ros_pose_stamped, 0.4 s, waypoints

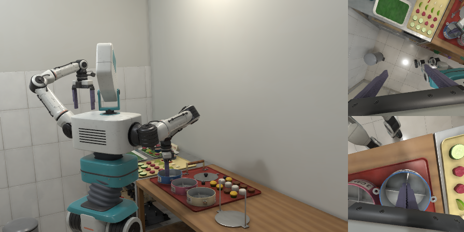R 466 -81 850, 0 0 -100, 79 61 0, 2. L 299 395 1285, 0 0 -100, 0 -100 0, 128. Base. Camera -1226 -1109 1568, 86 49 -17, 49 -87 -3
right_pose: {position: {x: 0.4657, y: -0.0811, z: 0.8505}, orientation: {x: -0.442, y: -0.897, z: 0.002, w: 0.000}}
right_gripper: {position: 0.0023}
left_pose: {position: {x: 0.2990, y: 0.3953, z: 1.2852}, orientation: {x: 1.000, y: 0.000, z: 0.000, w: 0.000}}
left_gripper: {position: 0.1280}
base: {forward: 0.0000, left: 0.0000, turn_left: 0.000}

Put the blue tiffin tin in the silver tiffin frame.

right_pose: {position: {x: 0.4243, y: -0.1044, z: 0.9917}, orientation: {x: -0.633, y: -0.774, z: 0.001, w: 0.000}}
right_gripper: {position: 0.0004}
left_pose: {position: {x: 0.2986, y: 0.3953, z: 1.2853}, orientation: {x: 1.000, y: 0.000, z: 0.001, w: 0.000}}
